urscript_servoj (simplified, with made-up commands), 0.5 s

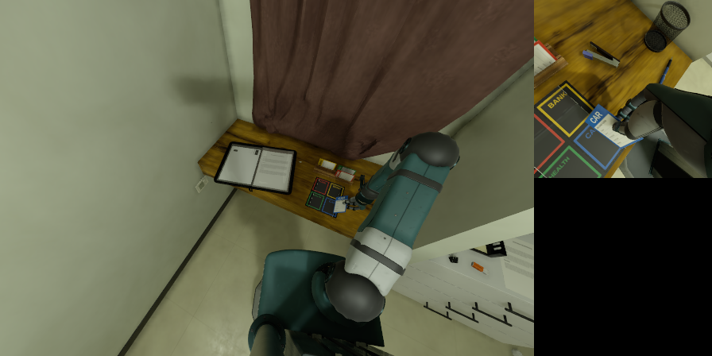R joints 26 56 110 7 79, 494 -176 872, 26 53 -81, -14 -80 -58, 0, tips 15 40 124, 21 52 125, 4 52 125. Torso joints 794. Base. Camera 11 183 1735, 56 8 -82, 14 -99 0
servoj([0.4611, 0.9740, 1.9135, 0.1186, 1.3829])
rq_move(255)
set_thumb([0.015, 0.040, 0.124])
set_index([0.021, 0.052, 0.125])
set_middle([0.004, 0.052, 0.125])
set_torso([0.794])
set_base([0.000, 0.000, 0.0000])

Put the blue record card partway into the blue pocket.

servoj([0.4922, 0.9737, 1.9278, 0.1381, 1.4508])
set_thumb([0.016, 0.046, 0.122])
set_index([0.021, 0.047, 0.123])
set_middle([0.004, 0.049, 0.124])
set_base([0.000, 0.000, -0.0003])
